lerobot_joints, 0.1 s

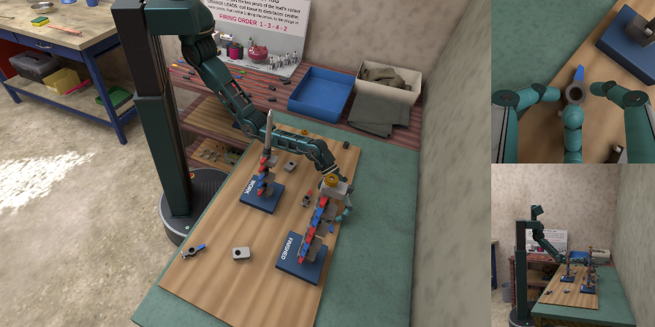R joints 42 44 58 -17 -44 148, 501 -531 19, -15 -66 -73, -94 32 -10, 40, tips 0 -29 145, 31 18 153, 19 -11 99. Torso joints 546. Base. Camera 159 -1014 842, 7 68 -73, 100 -9 2
{"j1.pos": 42.3, "j2.pos": 44.2, "j3.pos": 58.0, "j4.pos": -16.8, "j5.pos": -43.9, "j6.pos": 148.2, "grip.pos": 27, "thumb_x.pos": 0.0, "thumb_y.pos": -28.5, "thumb_z.pos": 144.5, "index_x.pos": 30.8, "index_y.pos": 17.8, "index_z.pos": 152.9, "middle_x.pos": 18.5, "middle_y.pos": -10.7, "middle_z.pos": 98.8, "t1.pos": 546.0, "forward.pos": 0.0, "left.pos": 0.0, "turn_left.pos": 0.0}

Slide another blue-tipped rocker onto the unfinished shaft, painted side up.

{"j1.pos": 42.3, "j2.pos": 44.2, "j3.pos": 58.1, "j4.pos": -16.8, "j5.pos": -43.8, "j6.pos": 148.2, "grip.pos": 26, "thumb_x.pos": 0.0, "thumb_y.pos": -26.0, "thumb_z.pos": 144.0, "index_x.pos": 28.7, "index_y.pos": 16.9, "index_z.pos": 153.4, "middle_x.pos": 18.6, "middle_y.pos": -10.3, "middle_z.pos": 98.8, "t1.pos": 546.0, "forward.pos": 0.0, "left.pos": 0.0, "turn_left.pos": 0.0}
